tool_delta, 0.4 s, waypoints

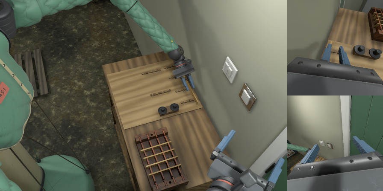R 262 593 266, 63 12 76, 77 -7 -63, 110. L 259 1186 898, 39 56 -73, -91 12 -39, 24. Camera 1285, 0 81 58, 100 0 0

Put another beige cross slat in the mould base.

R500500500500500500500 L464482507491501506500
